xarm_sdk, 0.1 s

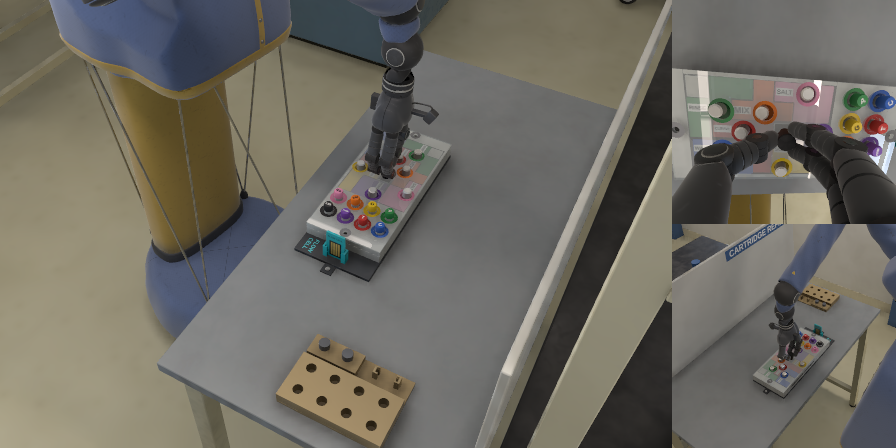R 591 -8 926, 2 -9 -100, 21 -97 9, 10, tips 0 -18 176, 15 14 177, -15 16 178. Base. Camera 1201 -902 1916, -43 52 -74, 76 65 1
arm.set_servo_cartesian([590.7, -7.6, 925.5, 174.8, -0.1, 12.2])
arm.set_gripper_position(56)
arm.move_thumb(0.0, -17.5, 175.8)
arm.move_index(15.2, 14.2, 177.5)
arm.move_middle(-15.2, 15.7, 178.0)
base.move(0.0, 0.0, 0.0)

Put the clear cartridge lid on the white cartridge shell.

arm.set_servo_cartesian([591.8, -6.5, 925.4, 174.7, 0.1, 11.7])
arm.set_gripper_position(0)
arm.move_thumb(0.0, 4.1, 165.9)
arm.move_index(15.2, -2.2, 170.6)
arm.move_middle(-15.2, -3.2, 170.0)
